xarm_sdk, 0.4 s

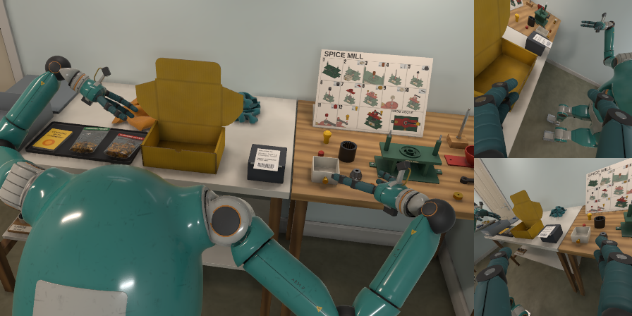R 282 -542 1026, 80 55 -26, 49 -83 -27, 126, tips 0 -75 146, 12 74 147, -12 74 147. L 462 134 1038, -7 -86 -51, -91 -15 39, 110, tips 0 64 146, 12 -63 147, -12 -63 147. Base. Camera -647 -346 1702, 81 11 -57, 15 -99 3
right.set_servo_cartesian([282.0, -541.5, 1026.1, -133.3, -68.1, -14.1])
right.set_gripper_position(850)
right.move_thumb(0.0, -74.9, 145.6)
right.move_index(11.5, 73.6, 146.7)
right.move_middle(-11.5, 73.6, 146.7)
left.set_servo_cartesian([461.6, 133.6, 1037.5, 143.0, -50.2, -50.6])
left.set_gripper_position(740)
left.move_thumb(0.0, 64.1, 145.8)
left.move_index(11.5, -62.7, 146.9)
left.move_middle(-11.5, -62.7, 146.9)
base.move(0.0, 0.0, 0.0)

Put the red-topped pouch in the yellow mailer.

right.set_servo_cartesian([282.0, -541.5, 1026.1, -133.4, -68.1, -14.1])
left.set_servo_cartesian([471.1, 138.2, 1031.1, 150.1, -41.0, -41.3])
left.set_gripper_position(619)
left.move_thumb(0.0, 53.5, 146.0)
left.move_index(11.5, -52.9, 146.9)
left.move_middle(-11.5, -52.9, 146.9)
base.move(0.0, 0.1, 0.0)
